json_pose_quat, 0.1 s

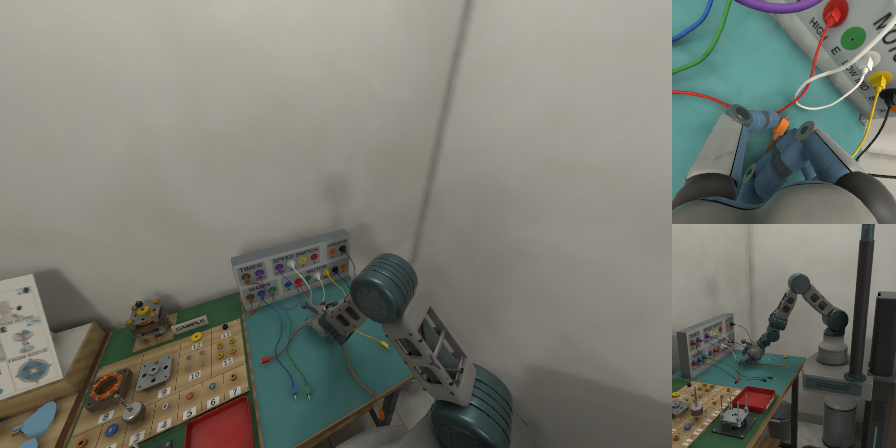R 560 -55 18, 70 -5 -71, -7 -100 0, 21, tips 0 -22 158, -23 0 94, 0 18 158, 17 0 122. Base. Camera 22 126 762, 79 -35 -51, -41 -91 0
{"arm": {"position": [0.560, -0.055, 0.018], "rotation": [0.015, 0.924, -0.030, 0.381], "gripper": 0.021, "thumb": [0.000, -0.022, 0.158], "index": [-0.023, 0.000, 0.094], "middle": [0.000, 0.018, 0.158], "ring": [0.017, 0.000, 0.122]}, "base": [0.000, 0.000, 0.000]}

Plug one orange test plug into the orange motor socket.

{"arm": {"rotation": [0.011, 0.924, -0.022, 0.381], "index": [-0.024, 0.000, 0.099], "ring": [0.024, 0.000, 0.108]}}
